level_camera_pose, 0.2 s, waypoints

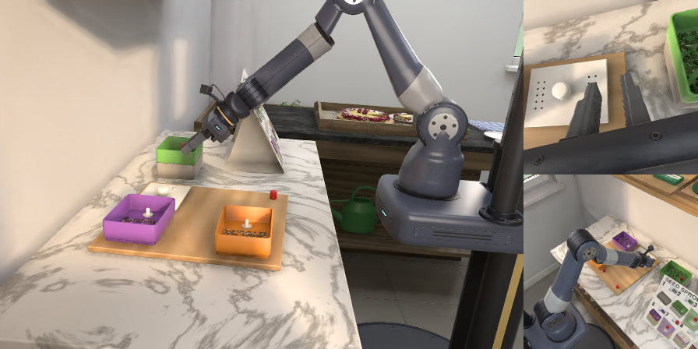R -173 348 1186, -73 68 -6, -8 0 100, 23. Base. Camera 466, 2 33 95, 100 -7 0
R457587547427568494492500600023 B500500500

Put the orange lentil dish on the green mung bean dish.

R458587540429568482476501597025
